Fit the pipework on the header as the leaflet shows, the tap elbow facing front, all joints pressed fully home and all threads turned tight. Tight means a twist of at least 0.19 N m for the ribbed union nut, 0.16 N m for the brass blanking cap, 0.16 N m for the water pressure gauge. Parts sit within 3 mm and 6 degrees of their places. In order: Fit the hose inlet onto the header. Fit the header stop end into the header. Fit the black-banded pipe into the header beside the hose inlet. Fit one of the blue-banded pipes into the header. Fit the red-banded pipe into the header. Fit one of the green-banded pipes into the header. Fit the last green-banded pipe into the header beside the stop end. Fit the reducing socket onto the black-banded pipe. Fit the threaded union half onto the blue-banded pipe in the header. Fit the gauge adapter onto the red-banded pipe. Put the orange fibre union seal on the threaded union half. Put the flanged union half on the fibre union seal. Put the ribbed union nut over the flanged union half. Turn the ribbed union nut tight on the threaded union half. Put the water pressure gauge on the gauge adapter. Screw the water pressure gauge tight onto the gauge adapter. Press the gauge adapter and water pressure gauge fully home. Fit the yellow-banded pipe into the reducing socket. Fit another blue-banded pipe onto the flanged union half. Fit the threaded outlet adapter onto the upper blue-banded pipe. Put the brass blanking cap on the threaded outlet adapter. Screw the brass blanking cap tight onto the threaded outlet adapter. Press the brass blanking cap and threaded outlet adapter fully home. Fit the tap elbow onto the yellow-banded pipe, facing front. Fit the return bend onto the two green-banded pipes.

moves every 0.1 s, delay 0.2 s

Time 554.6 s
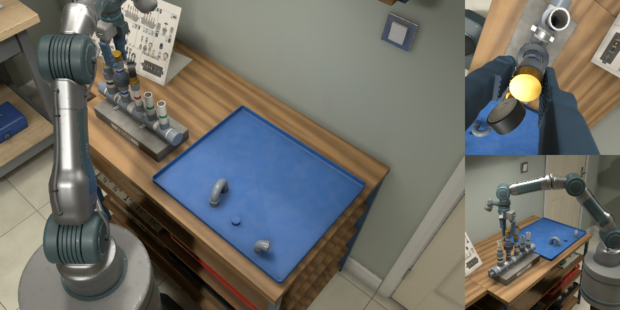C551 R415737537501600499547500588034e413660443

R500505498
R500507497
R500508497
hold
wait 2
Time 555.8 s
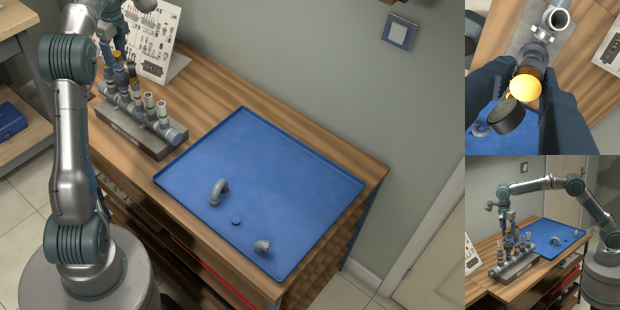C551 R415737537501600499547501588034e413661444

hold
hold
hold
hold
R501497498
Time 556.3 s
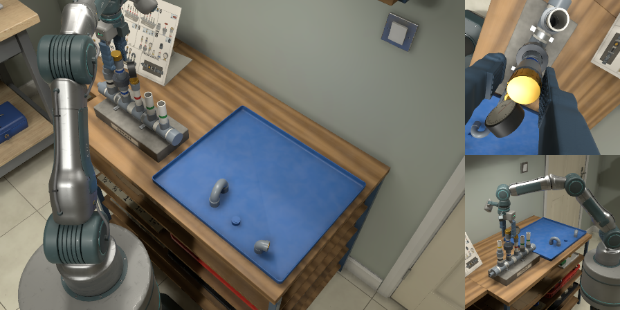C551 R415737537501600499547500588046e413660443

R502497499
hold
hold
hold
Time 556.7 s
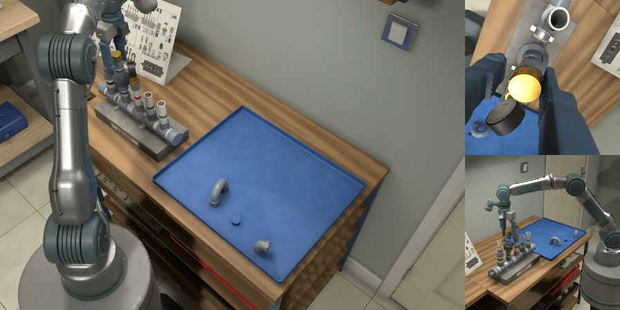C551 R416737537501600500547500588046e413660443

R500490499
R500481499500499500500
R500471499500497500500
R500468498500494500497
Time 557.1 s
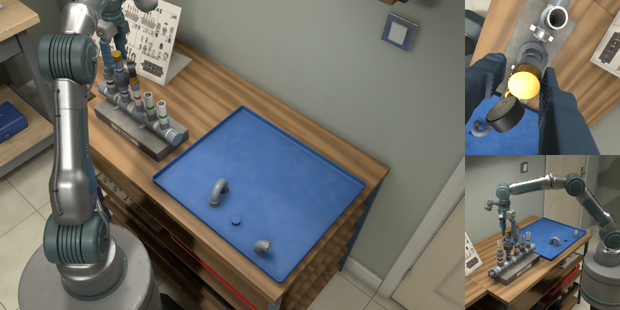C551 R416734538501600500547500588046e413660443

R500477498500488500500
R499490497500483500495
R499499497500481500500
R499499496500481500497
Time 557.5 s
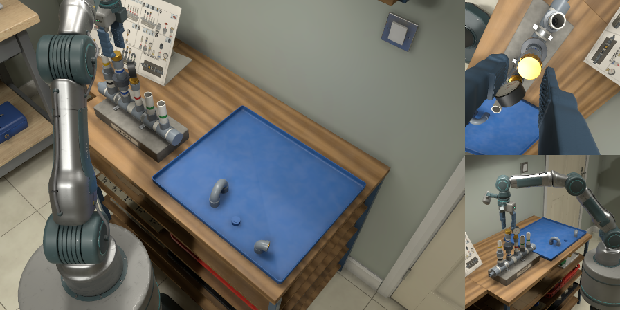C551 R416725537501600500533500594041e413660442

R500498496500480500500
R500498496500480500497
R500498497500481500500
R500499497500481500500
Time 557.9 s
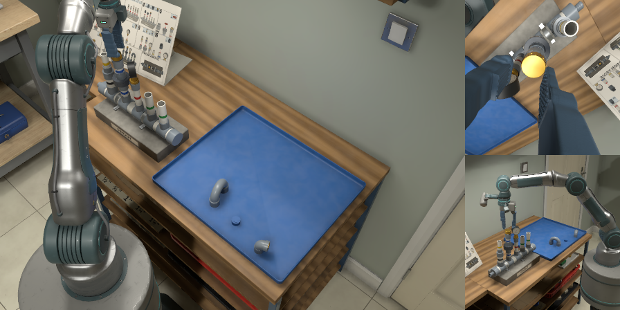C551 R415725537501600499509501600035e413659442

R500499496500481500500
R499498496500480500495
R499497496500480500500
R499498497500481500500
